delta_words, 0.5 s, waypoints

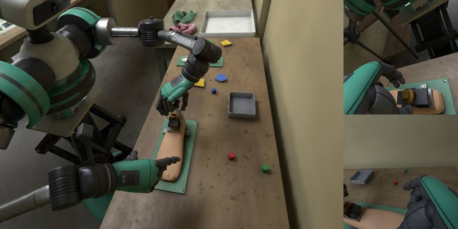R -93 441 296, 18 64 75, 97 0 -24, 72, tips 15 -12 123, 15 106 124, 6 43 75, -10 40 67, -21 39 59. L -43 462 493, -2 100 -3, 98 2 21, 43, tips 15 -18 124, 23 -76 125, 7 -76 125, -10 -41 67, -22 -39 60. Base. Camera 595, -8 70 71, 99 11 0

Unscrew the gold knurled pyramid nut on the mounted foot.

R right 0t500500500i500500500m500500500r500500500l500500500 L down 18 tipaway 0 close 16t500493500i500509500m500510500r500500500l501500500 B500500500
